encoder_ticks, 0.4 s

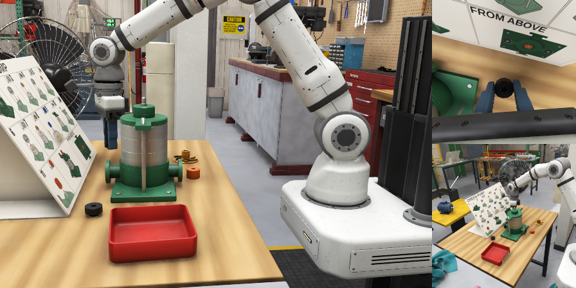R joints 15 28 93 0 58 -35, 619 -144 61, -1 0 -100, 34 -94 0, 30. Torso joints 370. Camera 516 869 319, -16 -96 -25, -99 15 3
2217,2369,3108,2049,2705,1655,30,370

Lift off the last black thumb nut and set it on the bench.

2217,2402,3137,2048,2641,1760,0,370
